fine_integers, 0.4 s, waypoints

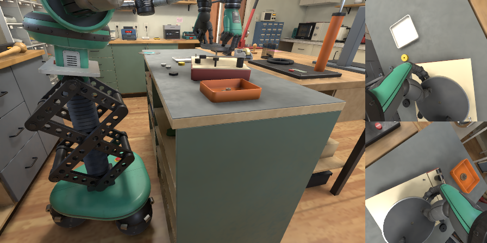R 581 -209 983, -3 61 -79, 2 -79 -61, 19, tips 16 39 124, 24 73 126, 6 73 126, -10 43 56, -22 42 51. L 578 -91 982, 4 -63 -78, 5 -78 63, 18, tips 15 -35 123, 24 -68 125, 7 -67 125, -10 -43 56, -22 -42 51. Base. Camera 72 -900 1057, 37 80 -47, 91 -41 1
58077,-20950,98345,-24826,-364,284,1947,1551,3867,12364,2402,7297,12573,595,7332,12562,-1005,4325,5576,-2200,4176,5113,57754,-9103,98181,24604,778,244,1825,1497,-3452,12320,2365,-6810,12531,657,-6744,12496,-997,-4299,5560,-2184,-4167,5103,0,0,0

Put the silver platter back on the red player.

58001,-20954,97606,-25056,-370,285,479,1643,4937,12016,2298,6268,12367,646,6401,12274,-1016,4351,5549,-2129,4095,5104,57715,-9191,97306,24510,798,216,332,1702,-4485,12006,2251,-5917,12259,549,-5933,12210,-1008,-4321,5520,-2119,-4081,5181,2,0,-1
